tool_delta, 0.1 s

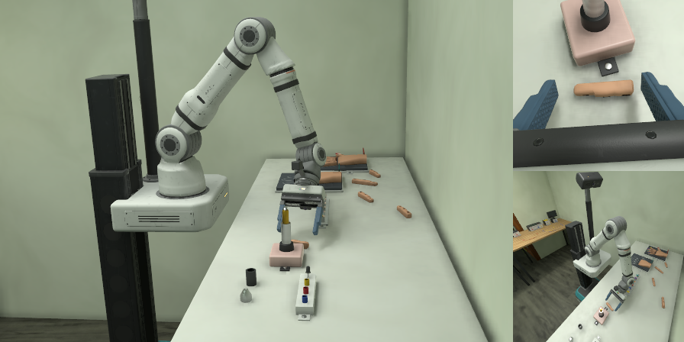R 85 531 1448, -24 71 -66, -94 0 34, 87. Base. Camera 581, -1 25 97, 100 4 0

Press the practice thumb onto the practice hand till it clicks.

R502502507500500500500 B500500500
